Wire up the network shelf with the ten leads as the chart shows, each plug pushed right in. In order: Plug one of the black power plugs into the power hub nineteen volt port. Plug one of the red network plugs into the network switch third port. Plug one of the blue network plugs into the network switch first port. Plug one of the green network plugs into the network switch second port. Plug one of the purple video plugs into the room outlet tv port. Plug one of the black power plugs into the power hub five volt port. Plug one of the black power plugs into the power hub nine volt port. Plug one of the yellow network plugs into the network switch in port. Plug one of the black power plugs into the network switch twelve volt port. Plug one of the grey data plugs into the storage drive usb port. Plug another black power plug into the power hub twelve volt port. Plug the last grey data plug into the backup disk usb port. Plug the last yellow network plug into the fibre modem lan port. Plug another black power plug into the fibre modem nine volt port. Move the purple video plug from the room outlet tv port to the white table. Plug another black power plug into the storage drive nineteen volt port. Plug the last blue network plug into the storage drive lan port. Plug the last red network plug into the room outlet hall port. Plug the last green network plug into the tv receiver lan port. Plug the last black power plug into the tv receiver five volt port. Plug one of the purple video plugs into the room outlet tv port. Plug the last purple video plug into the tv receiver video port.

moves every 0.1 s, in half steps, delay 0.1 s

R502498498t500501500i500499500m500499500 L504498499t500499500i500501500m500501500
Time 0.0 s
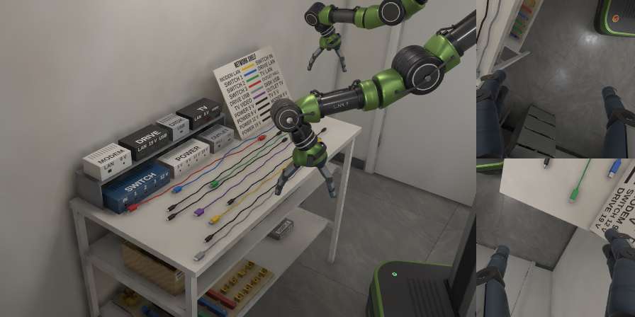C531 R605689760500600500401500513126t500425646i512574647m488574647e651613707 L554694533500600500599500487126t500575645i512426647m488426647e618609545

R502498498500498500500t500509500i500491500m500491500 L504498499500502500500t500491500i500509500m500509500
R502496498502496502500t500512500i500488500m500488500 L502498500500504502500t500488500i500512500m500512500
R503496497502492502500t500511499i500489499m500489499 L502498500501508504500t500489500i500511500m500511500
R503494497503488505500t500510499i500490499m500490499 L502498500501512504500t500489500i500511500m500511500
R502494492503482505500t500511500i500489500m500489500 L502498500501518506500t500489500i500511500m500511500
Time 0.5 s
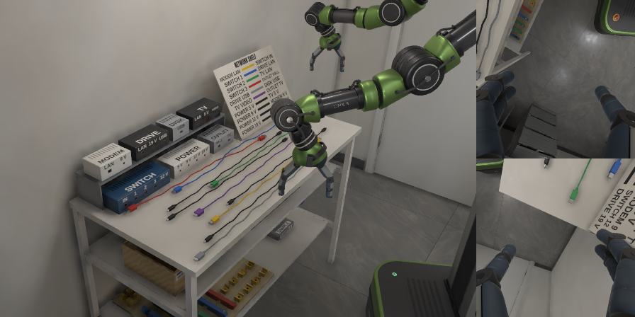C531 R605689760499600500401499510105t500438646i512560647m488560647e652614706 L554694533499600500599501485106t500562646i512439647m488439647e619611545

R500492490505476507500t500512500i500488500m500488500 L502498502500522508500t500489500i500511500m500511500
R498490481506470508500t500512500i500488500m500488500 L501498504500528510500t500489500i500511500m500511500
R496488472508466508500t500512500i500488500m500488500 L503496507499534512500t500489500i500511500m500511500
R494486462510462509500t500512500i500488500m500488500 L505494507501540515500t500489500i500511500m500511500
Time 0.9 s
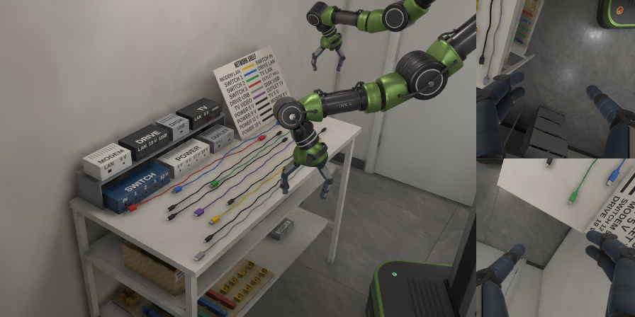C531 R604688759495600502400496497076t500453645i512546646m488546646e656620701 L553694533495600501596505472078t500548646i512453647m488453647e624615547

R494482454510458509500t500512500i500488500m500488500 L508492508501542515500t500489500i500512500m500512500
R492478445512456511500t500512500i500488500m500488500 L514488509499544514500t500489500i500512500m500512500
R492476437512454509500t500512500i500488500m500488500 L520486511499544514500t500488500i500512500m500512500
R491472430512454509500t500512500i500488500m500488500 L524482514497546514500t500488500i500512500m500512500
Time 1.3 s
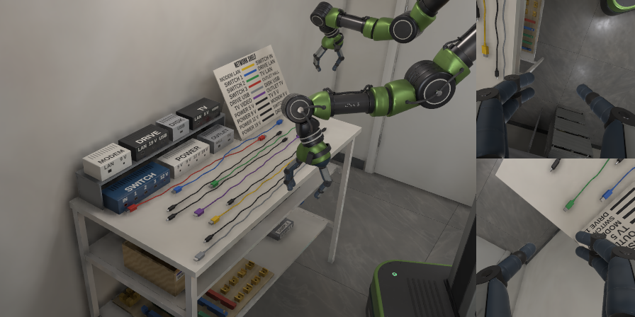C531 R603686753490599506403492478051t500466646i512533647m488533647e661626694 L554693535489599502588511454054t500536646i512465647m488465647e630621549

R492470426510454509500t500505499i500496499m500496499 L527476514496546516500t500494500i500504500m500504500
R493466423510454509500t500518494i500486496m500486496 L531472517496546516500t500487496i500510497m500510497
R493464421510454509500t500503500i500498500m500498500 L535466518494544515500t500495500i500505500m500505500
R496460419512454509500t500515495i500488497m500488497 L537462519493544515500t500488497i500509498m500509498
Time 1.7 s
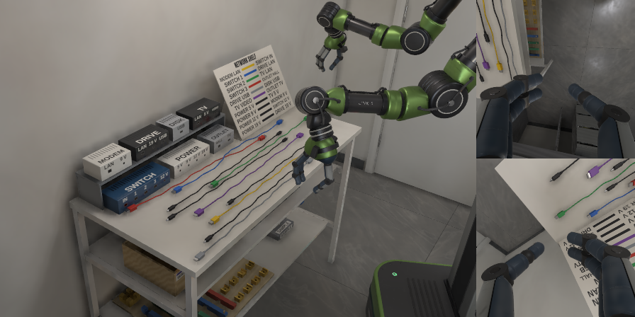C531 R601682742484598509412489454026t500479644i512522645m488522645e669632684 L557689537482598505573517434031t500524645i512476646m488476646e641628551

R496458417512454509500t500495503i500502502m500502502 L541456520493544513500t500477489i500519493m500519493
R497456415512456509500t500507498i500494499m500494499 L542452522493546513500t500496499i500504499m500504499
R499452416512456509500t500492503i500505502m500505502 L544448522491546514500t500510504i500494503m500494503
R499450416510456509500 L546444525489544514500
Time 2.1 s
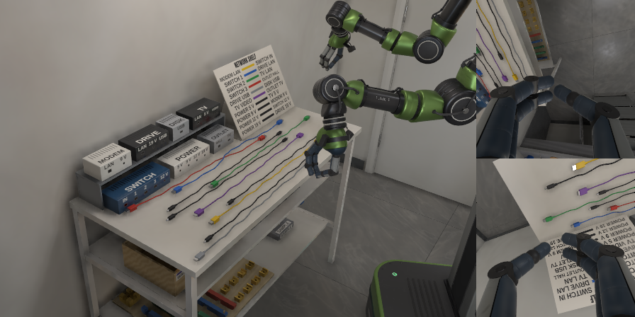C531 R600675727476596510429490431013t500486643i512516645m488516645e679637674 L563682541475597507551519416003t500509641i512488643m488488643e656635554

R500450418510456509500 L548438525488544516500t500509503
R504448419510456509500 L549434528487544513500
R504448419512458509500 L551430528486542515500
R506446421512458509500 L549428528486542515500
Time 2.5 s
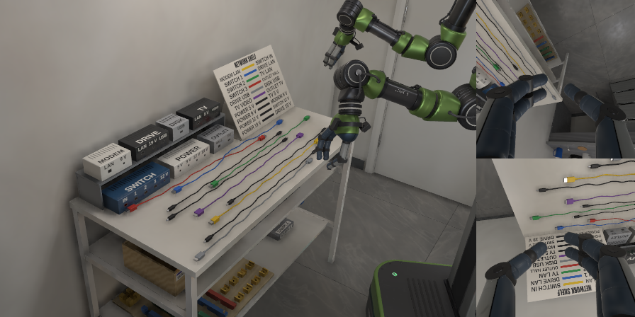C531 R600668716470595510445491417024t500479645i512520646m488520646e685639669 L569674544470595507530517406023t500521645i512480647m488480647e665638555

R505446423510460509500 L549428528486540515500
R508448430510462509500 L545430527485538513500
R509452434508466508500 L542436524485534513500
R507456442509470506500 L536442523487530511500
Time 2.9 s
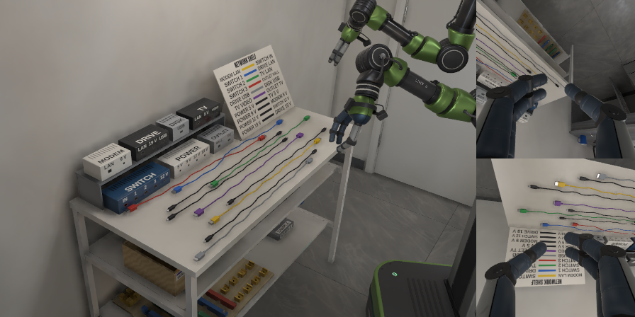C531 R600658703463592508467495406024t500479645i512520646m488520646e694640665 L577661550463593507505509401024t500521645i512480647m488480647e678640555

R507462450507474506500 L530448519490524510500
R507468459505478505500 L525456518492520508500
R508474467505480505500 L522464513492516508500
R504478474503484505500 L518472510494514507500
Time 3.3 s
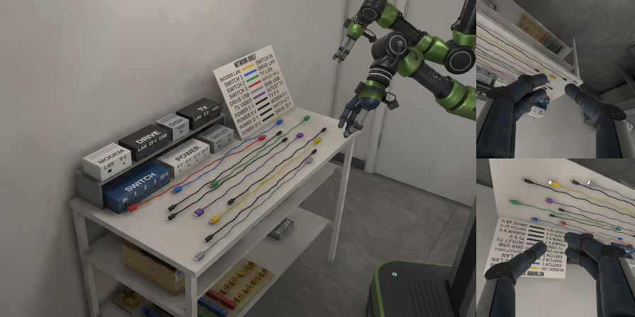C531 R601653695459591506481498402024t500479645i512520646m488520646e698641664 L582654553459591506492503400024t500521645i512480647m488480647e683641555

R504482481503488503500 L513478507
L509486504498506502500
R504494493 L505492503
hold
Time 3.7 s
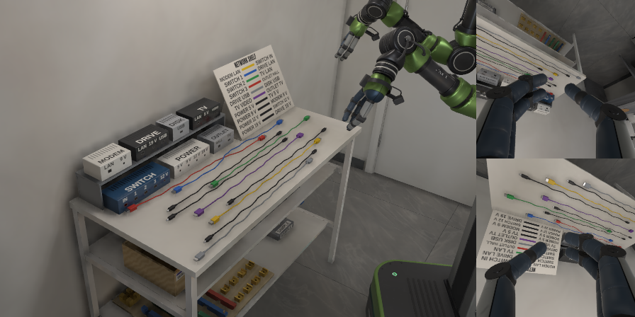C531 R602650692457590505487500401024t500479645i512520646m488520646e699641664 L583650554457590506487501401024t500521645i512480647m488480647e684641555

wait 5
R504498499 L504498499
hold
hold
hold
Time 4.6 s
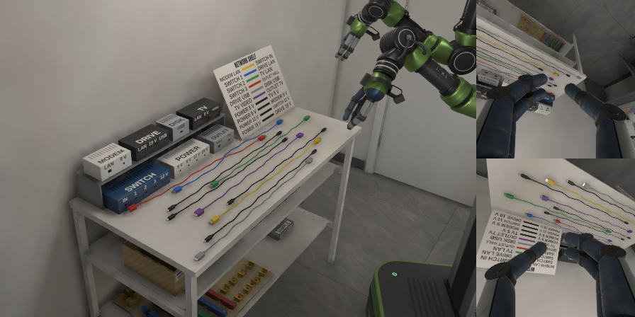C531 R602650692457590505488500401024t500479645i512520646m488520646e699641664 L584650554458590506486500401024t500521645i512480647m488480647e684641555

hold
R502502500 L502502498
R502510500e500512500 L502510498e502512500
R502522500e498524500 L502522498e502524500
R502536498e498540500 L504538501e500540500
R502550498e500550500 L502550500e502550500
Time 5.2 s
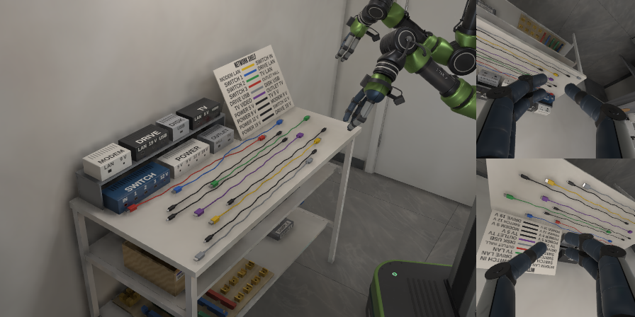C531 R602652692457590505488500401024t500479645i512520646m488520646e699644664 L584652554458590506486500401024t500521645i512480647m488480647e685643555

R502564498e504556499 L502564500e506556499
R502566500e504558499 L502566500e506558499
R502562500e502558500 L502562500e504558499
R502558500e500558500 L502558500e502558500
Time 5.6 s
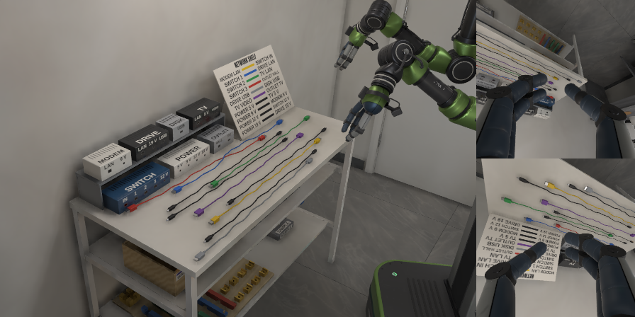C531 R602661692457590505488500401024t500479645i512520646m488520646e700650664 L584661554458590506486500401024t500521645i512480647m488480647e685650555

R502556500e500558500 L502556500e500558500
R502558500e500558500 L502556498e502558500
R502554500e500558500 L502554498e500558500
R502556498e500558500 L502554498e500558500
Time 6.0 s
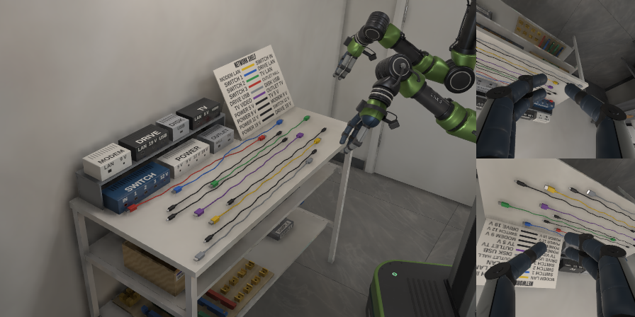C531 R602670692457590505488500401024t500479645i512520646m488520646e700659664 L584670554458590506486500401024t500521645i512480647m488480647e686659555

R502556498e500558500 L502556500e500558500
R502556498e500558500 L502556500e500558500
R502556500e500558500 L502556500e500558500
R502554500e498558500 L502554500e500558500
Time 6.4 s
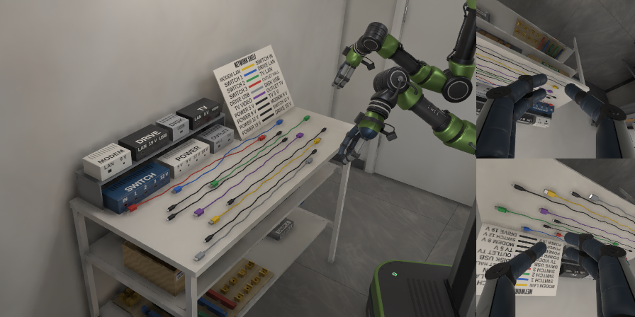C531 R602679692457590505488500401024t500479645i512520646m488520646e700668664 L584679554458590506486500401024t500521645i512480647m488480647e686668555

R502554500e498558500 L502556500e500558500
R502554500e498558500 L502554500e500558500
R502554498e498558500 L502554498e500558500
R502554498e498558500 L502554498e500558500
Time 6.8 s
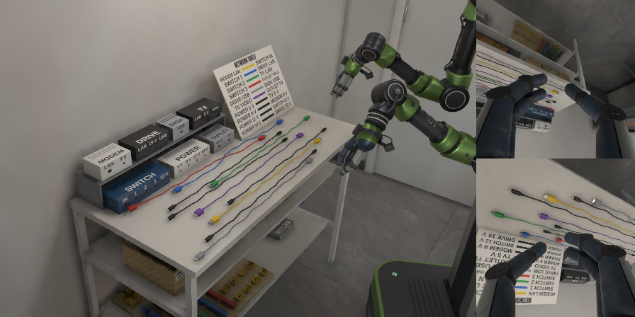C531 R602688692457590505488500401024t500479645i512520646m488520646e700677664 L584688554458590506486500401024t500521645i512480647m488480647e686677555

R502550498e496558501 L500550498e498558502
R502540500e492554500 L500540500e494554501
R502528500e494540501 L502528500e494540501
L502514500
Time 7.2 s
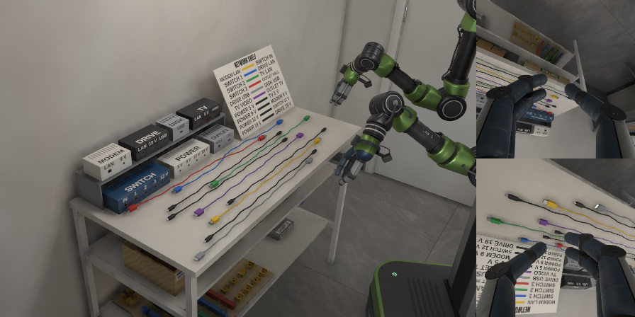C531 R602696692457590505488500401024t500479645i512520646m488520646e699688664 L584696554457590506486500401024t500521645i512480647m488480647e685688555

hold
hold
hold
hold
B501502499
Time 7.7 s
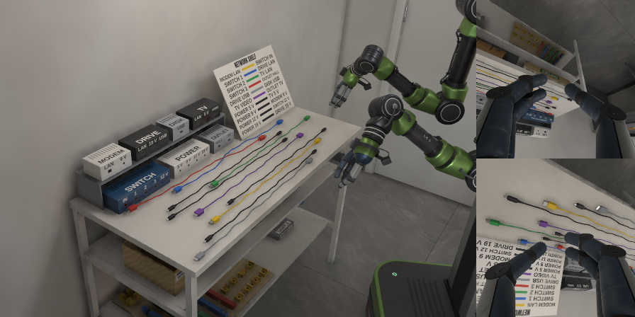C531 R602698692457590505488500401024t500479645i512520646m488520646e699689664 L584698554458590506486500401024t500521645i512480647m488480647e684689555

B504506497
B508512495
B511517493
B514522491
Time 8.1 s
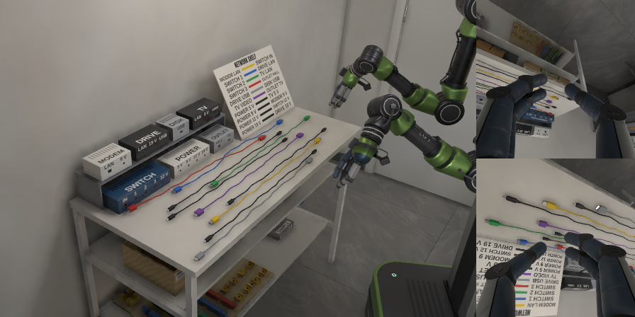C531 R601698690457590505487499401024t500479645i512520646m488520646e697689660 L581697553458590506485500401024t500521645i512480647m488480647e680689551

B517527489
B520532487
B522536485
B525540483
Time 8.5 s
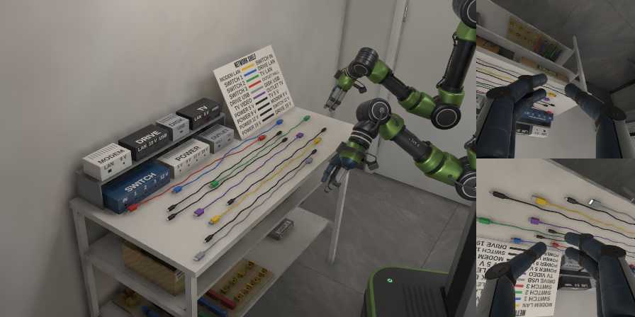C531 R595698684457590507484500401024t500479645i512520646m488520646e691689652 L571698547458590508482500402024t500521645i512480647m488480647e672689544

B528544482
B531547480
B533550479
B534554478
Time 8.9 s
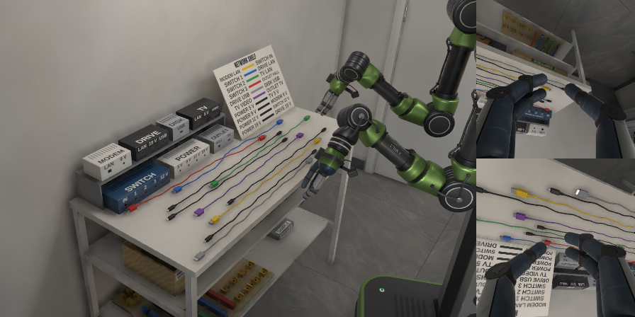C531 R584698672458590509478500403024t500479645i512520646m488520646e676689632 L552698537458590510476500403024t500521645i512480647m488480647e649689526

B536556477
B538558475
B539560474
B539562474
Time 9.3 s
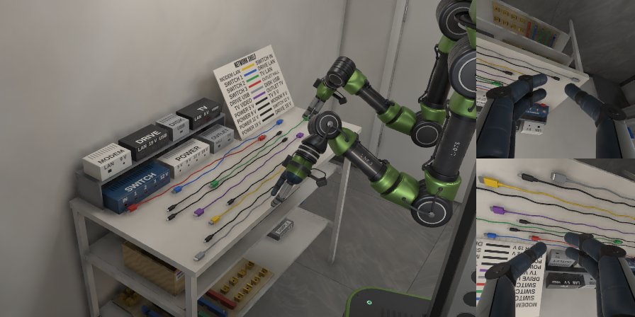C531 R572698661458590512472500404024t500479645i512520646m488520646e663689618 L531698528459590513470500405024t500521645i512480647m488480647e631689513

B540562474
B541563474
B541563473
B541563473
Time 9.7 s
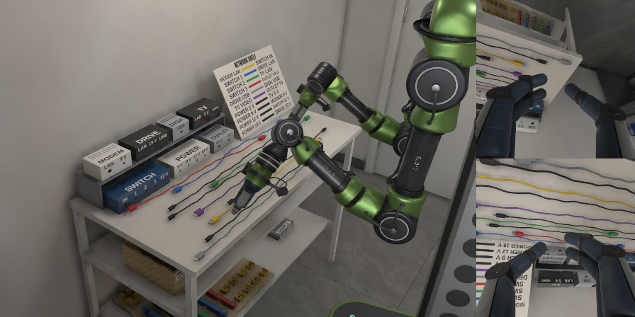C531 R553698647460590516463500407024t500479645i512520646m488520646e638689593 L502698518460590517462500408024t500521645i512480647m488480647e595689492

B540562474
B539561475
B538559475
B538557476
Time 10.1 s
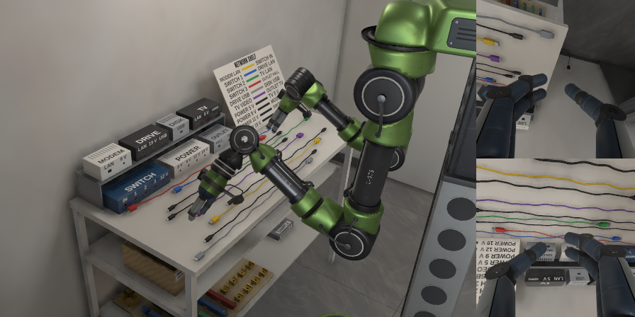C531 R538698636461590518457500410024t500479645i512520646m488520646e622689580 L478698512462590519456500410024t500521645i512480647m488480647e574689481

B536555477
B534553478
B532550479
B529546480
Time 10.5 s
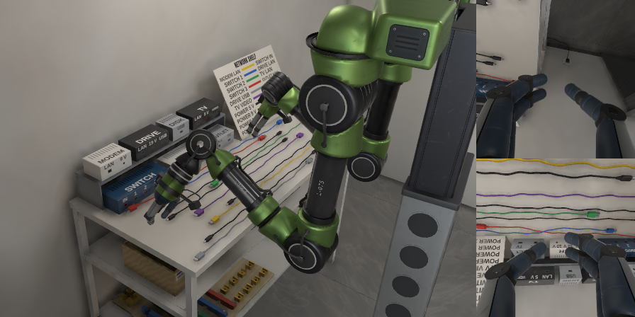C531 R520698626463590521450500413024t500479645i512520646m488520646e597689562 L450698507463590522449500414024t500521645i512480647m488480647e540689467

B527542482
B524538484
B522534486
B519530488
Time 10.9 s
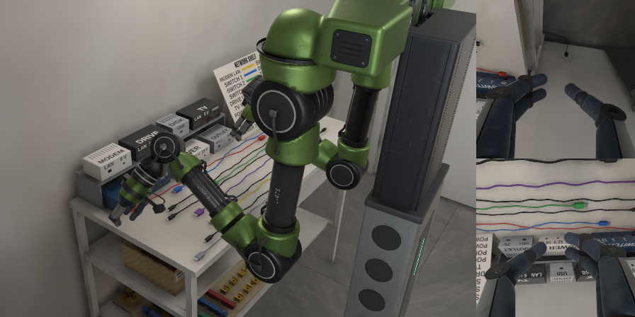C531 R509698621464590523446500416024t500479645i512520646m488520646e585689554 L434698505465590524445500417024t500521645i512480647m488480647e525689462

B516525489
B512520491
R504498501 B509515494
B506510496
